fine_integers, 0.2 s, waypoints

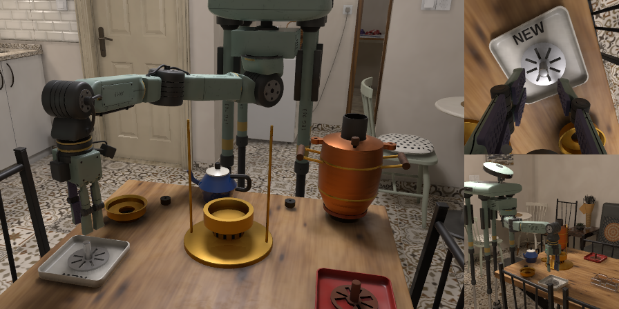R 880 -243 104, 0 0 -100, -40 -92 0, 40. Base. Camera 1523 215 522, -91 -22 -35, -23 97 1
87953,-24272,10352,-30754,6390,-44,3968,0,0,0

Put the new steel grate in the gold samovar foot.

87953,-24271,9552,-30757,6399,-51,3969,-13,-13,1
